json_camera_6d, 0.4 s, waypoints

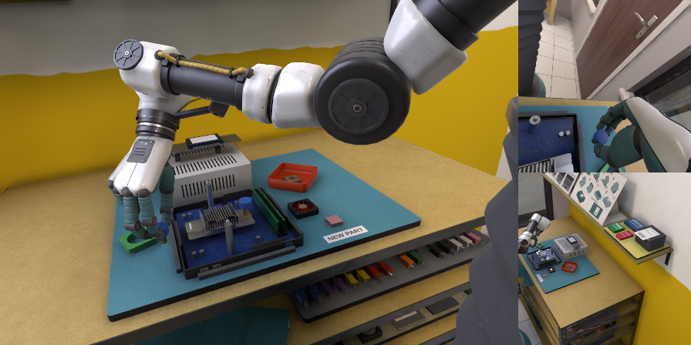R -156 84 502, 6 90 42, -30 42 -86, 17, tips 14 30 125, 24 62 126, 6 62 125, -10 41 57, -22 41 51. Base. Camera 356, -7 -90 -42
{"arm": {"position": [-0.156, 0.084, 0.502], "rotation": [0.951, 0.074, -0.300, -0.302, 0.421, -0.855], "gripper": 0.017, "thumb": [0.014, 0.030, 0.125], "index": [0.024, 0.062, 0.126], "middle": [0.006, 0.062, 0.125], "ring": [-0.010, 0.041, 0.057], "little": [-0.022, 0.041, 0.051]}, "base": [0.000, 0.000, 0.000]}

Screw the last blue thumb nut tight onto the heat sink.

{"arm": {"position": [-0.128, 0.049, 0.542], "rotation": [0.992, -0.020, -0.127, -0.106, 0.429, -0.897], "gripper": 0.003, "thumb": [0.016, 0.046, 0.120], "index": [0.023, 0.054, 0.123], "middle": [0.006, 0.057, 0.123], "ring": [-0.010, 0.044, 0.055], "little": [-0.021, 0.041, 0.051]}, "base": [0.000, 0.000, 0.000]}
